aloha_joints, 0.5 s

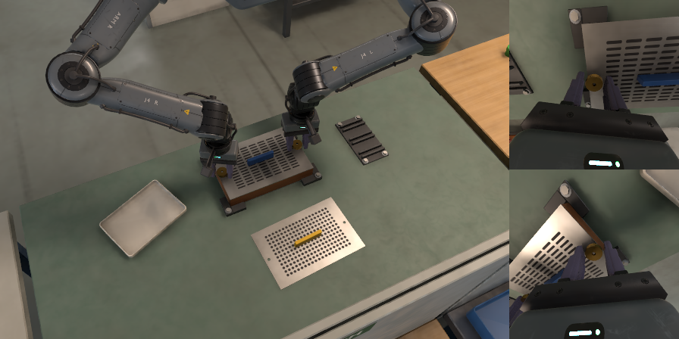R joints 62 60 -103 123 -64 -31 -3, 281 -265 63, -1 0 -100, -49 -87 0, 37. L joints 71 2 -112 101 -71 -22 -6, 282 -31 62, 0 0 -100, -25 -97 0, 37. Torso joints 578. Base. Camera 924 -452 1087, -50 22 -84, 41 91 0
[1.246, 0.036, -1.959, 1.759, -1.233, -0.389, -0.105, 0.39, 1.078, 1.039, -1.800, 2.139, -1.115, -0.543, -0.056, 0.39, 0.578, 0.000, 0.000, 0.000]

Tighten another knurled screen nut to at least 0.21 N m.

[1.251, 0.034, -1.964, 1.761, -1.227, -0.389, 0.955, 0.39, 1.145, 1.026, -1.881, 2.141, -1.086, -0.531, -1.103, 0.39, 0.578, 0.000, 0.000, 0.000]
